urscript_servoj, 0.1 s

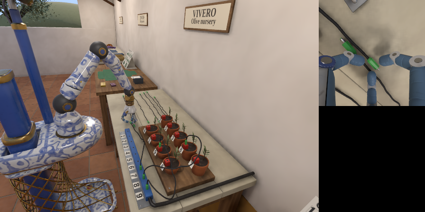R joints -14 35 0 119 -1 26 -95, 441 97 13, -1 0 -100, -33 94 0, 30, tips 0 -23 133, 20 11 132, -20 11 133. Torso joints 523. Base. Camera 143 -928 680, 41 79 -45, 89 -45 3
servoj([-0.2443, 0.6064, 0.0067, 2.0846, -0.0095, 0.4614, -1.6497])
rq_move(201)
set_thumb([0.000, -0.023, 0.133])
set_index([0.020, 0.011, 0.132])
set_middle([-0.020, 0.011, 0.133])
set_torso([0.523])
set_base([0.000, 0.000, 0.0000])

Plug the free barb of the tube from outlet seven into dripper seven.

servoj([-0.2462, 0.6224, 0.0071, 2.0905, -0.0115, 0.4382, -1.6467])
set_index([0.020, 0.012, 0.132])
set_middle([-0.020, 0.012, 0.133])
set_base([0.000, 0.000, -0.0005])
